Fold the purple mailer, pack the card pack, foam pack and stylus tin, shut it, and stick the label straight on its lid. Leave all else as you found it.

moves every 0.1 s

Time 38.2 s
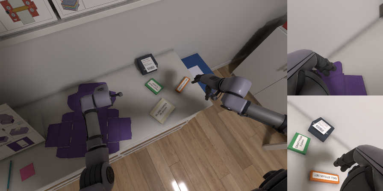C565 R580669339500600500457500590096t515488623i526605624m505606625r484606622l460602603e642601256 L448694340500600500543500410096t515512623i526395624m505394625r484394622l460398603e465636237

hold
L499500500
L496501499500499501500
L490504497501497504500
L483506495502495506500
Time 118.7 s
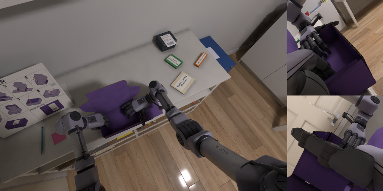C565 R485712314462588473418454465018t611550565i524581626m505585623r486582621l459610597e547642273 L441704294506600502409506458018t517466622i522434624m505433623r487433621l468434610e456647218

Rt500501500 L499508501501499499500
L499507501502499497500
Rt500501499 L499507501502499496500
L499506501502499495500
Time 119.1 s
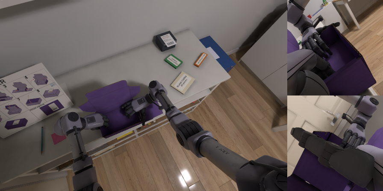C565 R485712314462588473418454465018t611550565i524581626m505585623r486582621l459610597e547642273 L441704294510599504410511459018t517466622i522434624m505433624r487433621l468434610e454647217

Rt499502499 L498506500503499494500
L498506500503499494500i499514496l500502499
L499505501503499494500
L499504501503499495500
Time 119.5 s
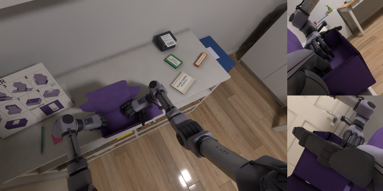C565 R485712314462588473418454465017t611551564i524581626m505585623r486582621l459610597e547642272 L440704293519598508411520459015t517464622i522434624m505433624r487433621l468434609e449647216

L500504501503499496500
L501504502
L502505502499499502500
L503506503497499507500
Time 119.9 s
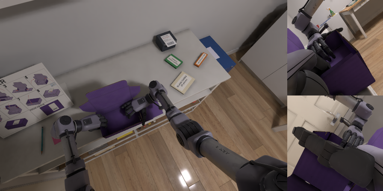C565 R485712314462588473418454465017t611551564i524581626m505585623r486582621l459610597e547642272 L440705293520598509411522460012t517461621i522435624m505434624r487433621l468433609e448647216

L504508503496499510500l500501500
L504509502495499511500
L504510502495499510500
L504510501496499508500
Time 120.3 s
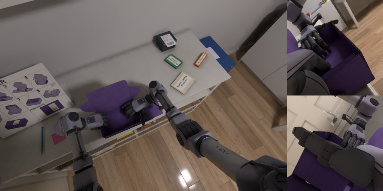C565 R485712314462588473419454465017t611551564i524581626m505585623r486582621l459610597e547642272 L440706294506600503409506458012t518462621i522435624m505434623r488434621l468434609e455647218

hold
hold
hold
L503506500t500487495i499507498m500503500r500501500l500501500
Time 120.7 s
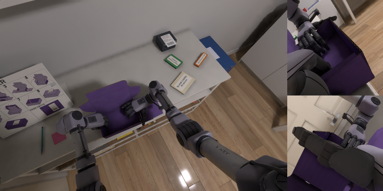C565 R485712314462588473419454465017t611551564i524581626m505585623r486582621l459610597e547642272 L440706294502600501409502458011t518462621i522436624m505435623r488434621l468434609e456647219

L504505500500500499500t500497499i500502500m500501500l500501500
L504504500501500498500t500501500i500499500m500499500r500499500l500499500
L503502500501500498500
L503500499501500497500t500499499i500498500m500498500r500498500l500498500
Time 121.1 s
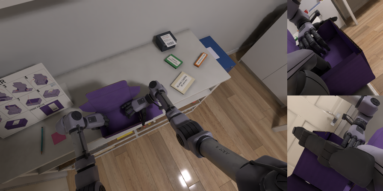C565 R485712314462588473419454465017t611551564i524581626m505585623r486582621l459610597e547642272 L440706294505600503409505458017t517466622i522434624m505434623r487434621l468434609e456647219

L503498499t500499499m500498500r500498500l500498500
L502498499501500498500t501499499i500497500m500497500r500497500l499496500
L502498500501500498500m500497500
Lt501496499
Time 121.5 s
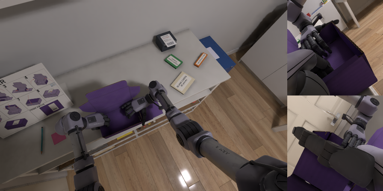C565 R485712314462588473418454465017t611551564i524581626m505585623r486582621l459610597e547642272 L441705294507600504409508458025t518470622i523430624m505430624r487430621l467430609e455647218

L500499499
Lt501494499m500501500
Lt501494498
Lt497505502i500497501m500499502r500500501l500502500
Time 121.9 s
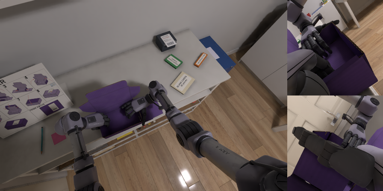C565 R485712314462588473418454465017t611551564i524581626m505585623r486582621l459610597e547642272 L441705294507600504410508458025t518469622i523430624m505429624r487430621l467430609e455647218

Lt498500501i500500501m500498501r500502501
L500501499t499487497i499507499m500502500
L500502498t502473490i499515496m500507498r500504499l500501500
L500502499499500501500t503471488i499515496m500508498r500505499
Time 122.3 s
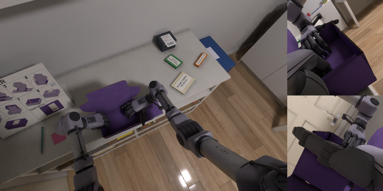C565 R485712313462588473419454465017t611551564i524581626m505585623r486582621l459610597e547642272 L440705294507600504409508458016t515465622i522435624m505433624r487433621l467432609e455647218

Lt503473488i499512496m500507498l500502500
L503501500i499512497m500505499l501503500
L503501500500500500500i499512497m500505499r500503500l501503500
Lt504475489l501503500
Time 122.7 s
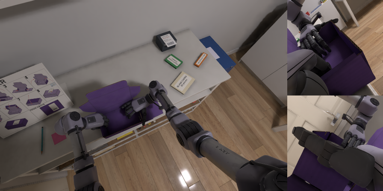C565 R485712314462588473419454465017t611551564i524581626m505585623r486582621l459610597e547642272 L440706294506600503409507458011t515463622i522437624m505436623r488435621l468435609e455647218

L504502501500500501500t504474489i499512497m500505499r500503499
Lr500503499
L504502500499500500500
L504503500
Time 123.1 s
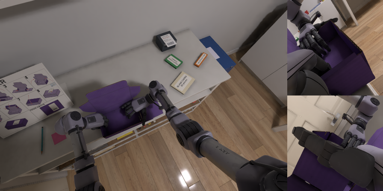C565 R485712314462588473419454465017t611551564i524581626m505585623r486582621l459610597e547642272 L440706294505600502409505458008t515462622i522439624m505438623r488437621l468436609e455647218

L504503500501500498500
L504502500502500497500
L503502500502500495500r500502500
L503502500502500494500
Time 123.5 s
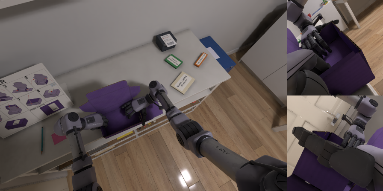C565 R485712314462588473419454465017t611551564i524581626m505584623r486582621l459610597e547642272 L439706294509599504410510458006t515460622i522440624m505439623r488438621l468436609e453647218

L503501500503500493500
L503501500503500493500t504475488i499511496m500505498r500503499l501503500
L503500500503500493500
L503500501503500494500t504476489m500505499l500501500
